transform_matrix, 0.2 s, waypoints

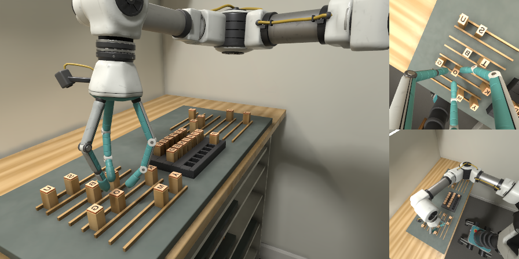R 475 90 85, 0 16 -99, 1 -99 -16, 32, tips 0 -22 199, 20 11 200, -20 11 200. Base. Camera 154 386 339, 45 -82 -36, -88 -48 -1
matrix: 1.000 0.010 0.000 0.475 0.009 -0.987 0.162 0.090 0.001 -0.162 -0.987 0.085; gripper: 0.032; thumb: 0.000 -0.022 0.199; index: 0.020 0.011 0.200; middle: -0.020 0.011 0.200
base: 0.000 0.000 0.000

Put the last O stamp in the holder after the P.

matrix: 1.000 0.010 0.000 0.475 0.010 -0.987 0.161 0.095 0.001 -0.161 -0.987 0.071; index: 0.020 0.010 0.200
base: 0.000 0.001 0.000
